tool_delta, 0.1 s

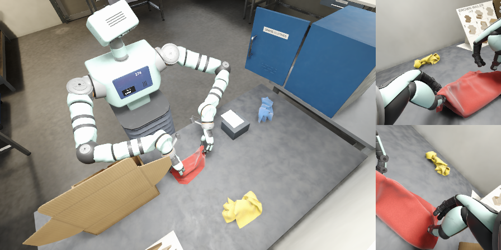R -106 849 391, -4 98 21, 52 20 -83, 22, tips 12 22 105, 18 57 106, 4 57 105. L 13 851 488, -42 87 -27, -54 0 84, 1, tips 13 -35 103, 17 -48 104, 4 -48 104. Base. Camera 925, -6 79 61, 100 7 0

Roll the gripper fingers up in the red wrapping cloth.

R507502500505502500505t500495500i500504500m500504500 L500500500500500500499t501494498i500505498m500501500 B500500500
